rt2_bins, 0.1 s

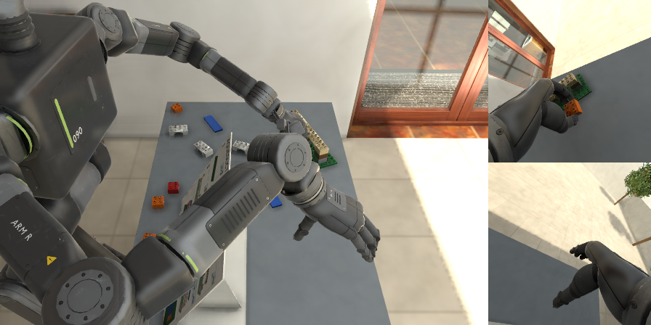R 568 -146 1095, 0 0 -100, 100 0 0, 96, tips 15 -12 123, 21 106 124, 4 106 125, -13 107 122, -28 104 102. L 482 387 843, 0 -1 -100, -87 -49 0, 26, tips 15 -28 124, 23 -69 125, 6 -69 124, -10 -42 56, -22 -42 51. Base. Camera 478 -599 1688, -11 72 -69, 99 15 0

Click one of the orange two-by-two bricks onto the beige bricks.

0 128 128 128 128 128 128 0 128 128 128 128 128 128 128 128 128 128 128 128 128 128 128 145 134 132 128 129 130 226 128 128 128 128 128 128 128 128 128 128 128 128 128 128 128 128 128 128
